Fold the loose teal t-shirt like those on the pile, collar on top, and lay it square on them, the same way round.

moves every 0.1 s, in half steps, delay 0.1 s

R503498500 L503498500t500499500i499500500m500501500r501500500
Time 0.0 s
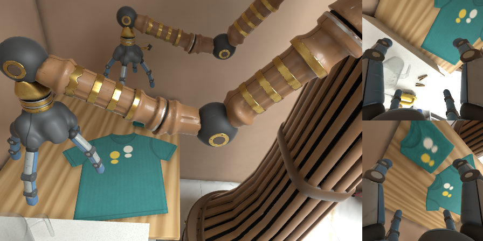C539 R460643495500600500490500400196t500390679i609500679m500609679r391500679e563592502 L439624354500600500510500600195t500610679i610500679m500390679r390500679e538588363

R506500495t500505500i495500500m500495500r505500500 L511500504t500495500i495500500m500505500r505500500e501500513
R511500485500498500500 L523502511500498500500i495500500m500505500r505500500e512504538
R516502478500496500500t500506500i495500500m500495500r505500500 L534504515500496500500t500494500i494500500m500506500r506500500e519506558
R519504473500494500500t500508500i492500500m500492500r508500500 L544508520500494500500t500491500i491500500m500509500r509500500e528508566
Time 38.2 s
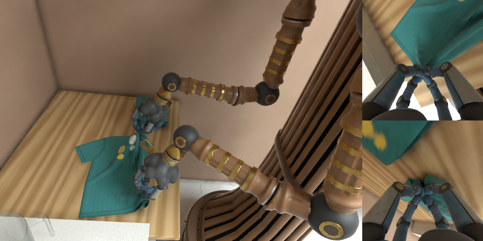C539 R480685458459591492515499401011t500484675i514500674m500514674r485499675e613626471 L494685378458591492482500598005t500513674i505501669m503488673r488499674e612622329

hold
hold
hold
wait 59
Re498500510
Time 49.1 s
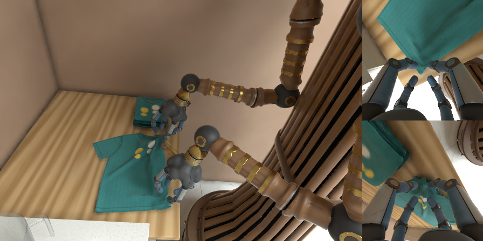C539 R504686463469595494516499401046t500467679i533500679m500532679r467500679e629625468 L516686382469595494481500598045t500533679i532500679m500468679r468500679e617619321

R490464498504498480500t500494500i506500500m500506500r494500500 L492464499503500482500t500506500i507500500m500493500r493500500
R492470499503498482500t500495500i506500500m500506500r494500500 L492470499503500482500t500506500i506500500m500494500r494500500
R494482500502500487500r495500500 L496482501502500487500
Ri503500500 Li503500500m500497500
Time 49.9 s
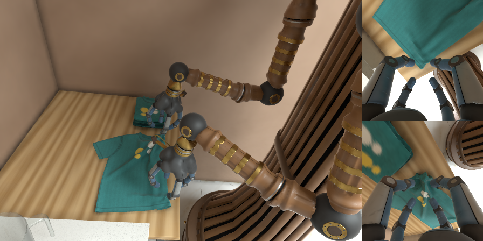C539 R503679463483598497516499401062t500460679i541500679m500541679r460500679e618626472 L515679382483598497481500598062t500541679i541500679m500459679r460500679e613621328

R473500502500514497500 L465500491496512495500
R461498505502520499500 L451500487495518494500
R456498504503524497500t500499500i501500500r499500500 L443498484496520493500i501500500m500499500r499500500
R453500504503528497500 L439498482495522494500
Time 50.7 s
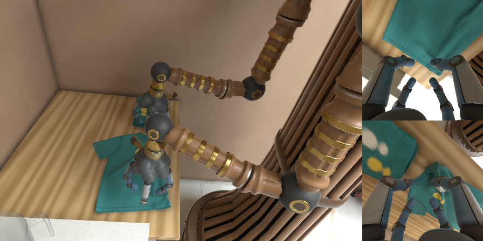C539 R485679465488599506480504402064t500458679i542500679m500542679r458500679e593625480 L492680375492600494511507599063t500542679i542500679m500458679r458500679e595626354

R454500506503536497500t500499500i501500500m500501500r499500500 L444502482491530492500t500501500i501500500m500499500r499500500
R460502506503536495500t500499500i501500500m500501500 L449502484491530492500i501500500r499500500
R466502506503536495500t500499500i501500500m500501500r499500500 L454502484491530492500t500501500i501500500m500499500r499500500
R470502505505536496500i501500500m500501500r499500500 L460502485491532492500r499500500e449486563
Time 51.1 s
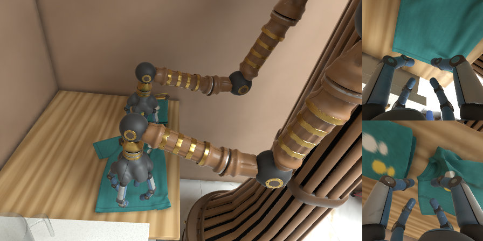C539 R475680466494599512455508411066t500457679i543500679m500543679r458500679e579622482 L480681371498599490534510593065t500543679i543500679m500457679r457500679e583625370

R474504504503536497500 L468504485491532492500
R481504503503530497500 L478506490492524494500
R486506505503520500500 L482508489493518495500
R488510505501512502500 L486514491496512498500
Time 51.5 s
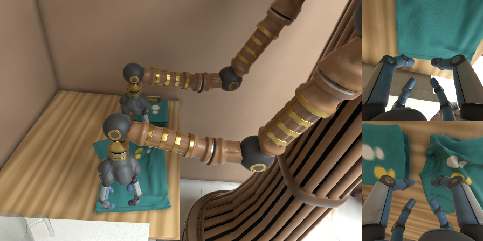C539 R470681467500599515435512425067t500457679i543500679m500543679r457500679e571619482 L473682369502599485553512584067t500543679i543500679m500457679r457500679e575622377

R491516505501508502500 L491520492497508500500
R494516505501506502500 L495524494497506500500
R497516505501506502500 L496524495500506500500
R500516506501506502500 L497520497500506500500
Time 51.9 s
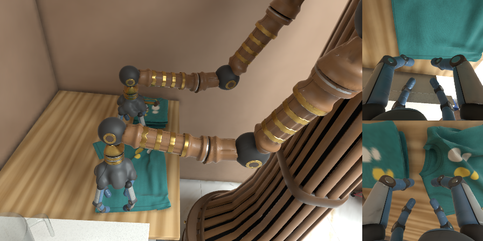C539 R468685469501599516430512430067t500457679i543500679m500543679r457500679e569618482 L471687367503598483559512580067t500543679i543500679m500457679r457500679e574622378

R500514506 L499518498498504501500
R501508504501502502500 L502510499498502501500
hold
hold
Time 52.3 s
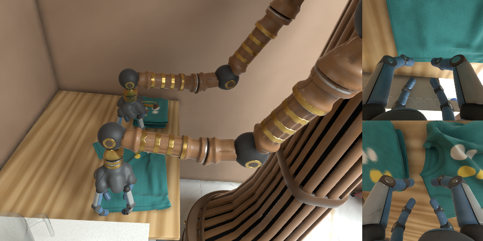C539 R467688470500598517428512432067t500457679i543500679m500543679r457500679e569618482 L470690367502598482561513578067t500543679i543500679m500457679r457500679e574622378

hold
R502508499 L502506499
R502518499 L502514499
R500524500 L502518499
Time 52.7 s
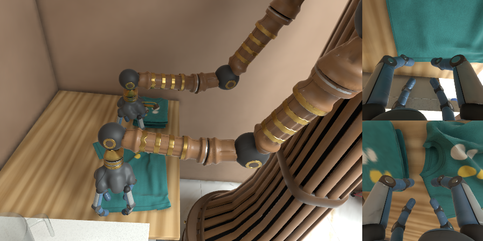C539 R468689469500598517428512432067t500457679i543500679m500543679r457500679e569618482 L470692366502598482561513578067t500543679i543500679m500457679r457500679e574622378

R500526500 L502520499502502499500
R502526499 L502520499
R502526499 L503520500
R502522499 L503518500
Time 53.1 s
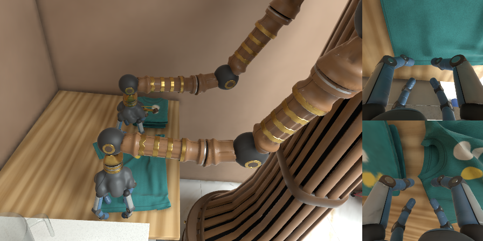C539 R467695469501598517428512432067t500457679i543500679m500543679r457500679e568618482 L470696366503598483562512578067t500543679i543500679m500457679r457500679e573622378

R502518499 L503514500
R500510500 L502506499
hold
hold
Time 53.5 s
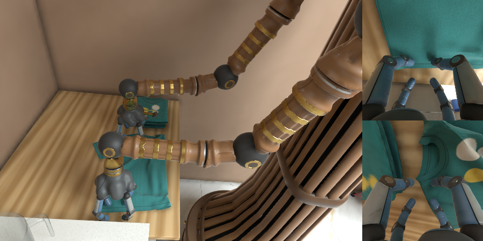C539 R467699469500598517428512432067t500457679i543500679m500543679r457500679e568617482 L470699366503598483562512578067t500543679i543500679m500457679r457500679e573622378

R503498500
L503500500
R503500500 L503502500
L503504500
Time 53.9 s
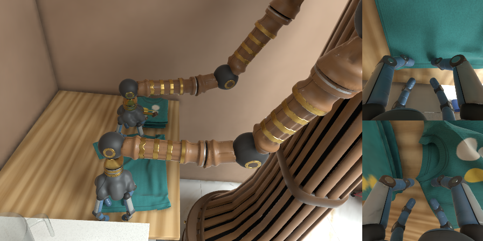C539 R467699469500598517428512432067t500457679i543500679m500543679r457500679e568618482 L470699366502599483562512578066t500543679i543500679m500457679r457500679e573622378

R503502500 L502504499
L503506497t500501500i501500500
hold
Ri501500500 L502504499
Rm500501500
